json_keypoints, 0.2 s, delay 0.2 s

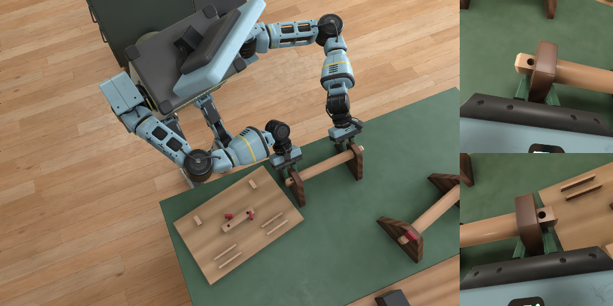R 574 121 63, 70 -12 -71, -17 -99 0, 23. L 615 370 64, 70 -12 -70, -18 -98 -1, 23. Base. Camera 837 -287 1331, -35 20 -91, 56 83 -4
{"right": {"points": [489.9, 135.5, 147.4, 577.3, 142.4, 62.7, 570.2, 100.2, 62.7]}, "left": {"points": [531.1, 384.0, 148.0, 611.6, 348.8, 63.5, 619.1, 390.9, 63.9]}, "base": [0.0, 0.0, 0.000]}

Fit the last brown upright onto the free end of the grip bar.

{"right": {"points": [489.3, 136.3, 148.0, 578.6, 154.6, 63.3, 567.7, 89.7, 63.4]}, "left": {"points": [530.5, 382.8, 146.6, 609.2, 336.8, 61.9, 620.7, 401.5, 63.0]}, "base": [-0.1, -0.2, 0.000]}
